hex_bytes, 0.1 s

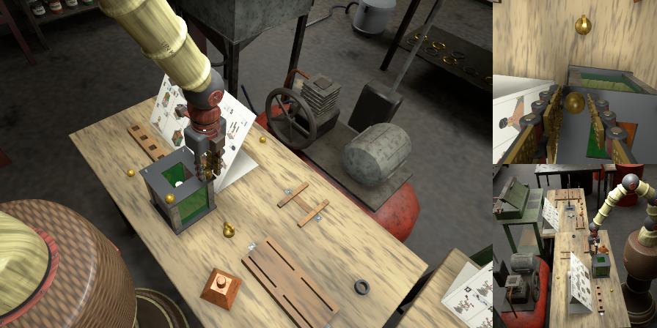R -65 662 483, -1 100 0, -64 0 -77, 31. Camera 863, 5 79 61, 100 -6 0

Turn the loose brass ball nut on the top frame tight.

7FC7FB7FE7FA80156BC2F
